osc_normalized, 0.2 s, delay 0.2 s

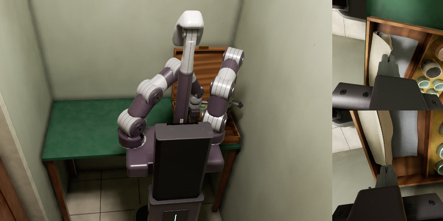R 304 -332 134, -3 0 -100, 100 0 -3, 2. L 306 -161 134, -3 0 -100, 100 0 -3, 2. Base. Camera -945 212 1350, 74 -13 -66, -12 -99 6

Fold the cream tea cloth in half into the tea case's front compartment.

[-0.012, 0.000, 0.037, 0.002, -0.014, 0.000, 1.00, -0.012, 0.000, 0.046, 0.001, -0.012, 0.000, 1.00, 0.000, 0.000, 0.000]
